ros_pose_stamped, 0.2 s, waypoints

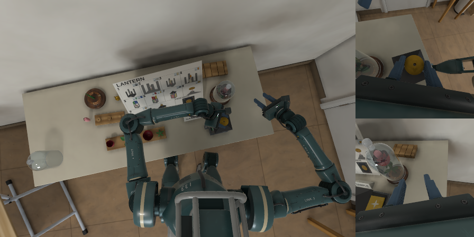R 512 -299 944, 63 43 -64, 57 -82 0, 42. L 392 -120 945, -18 -63 -75, -97 26 1, 43. Base. Camera 288 101 1922, 11 0 -99, 4 -100 0
right_pose: {position: {x: 0.5125, y: -0.2992, z: 0.9435}, orientation: {x: -0.865, y: -0.268, z: -0.404, w: 0.126}}
right_gripper: {position: 0.0424}
left_pose: {position: {x: 0.3921, y: -0.1205, z: 0.9445}, orientation: {x: 0.571, y: -0.742, z: 0.209, w: 0.283}}
left_gripper: {position: 0.0427}
base: {forward: 0.0000, left: 0.0000, turn_left: 0.000}

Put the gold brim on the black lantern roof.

left_pose: {position: {x: 0.3909, y: -0.1207, z: 0.9378}, orientation: {x: 0.569, y: -0.745, z: 0.204, w: 0.282}}
left_gripper: {position: 0.0382}
base: {forward: 0.0000, left: -0.0001, turn_left: 0.000}
